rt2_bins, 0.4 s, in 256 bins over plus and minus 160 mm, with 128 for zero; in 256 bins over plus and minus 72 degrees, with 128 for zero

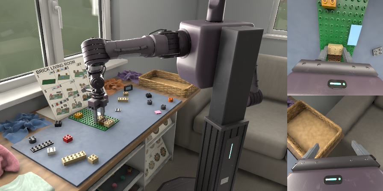R 450 -314 157, 65 -18 -74, -26 -96 1, 110. L 329 458 42, 0 0 -100, 55 -83 0, 47. Base. Camera -782 768 683, 81 -42 -41, -45 -89 3

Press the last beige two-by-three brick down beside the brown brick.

0 128 128 128 128 128 128 0 128 127 127 128 128 128 169 128 128 128
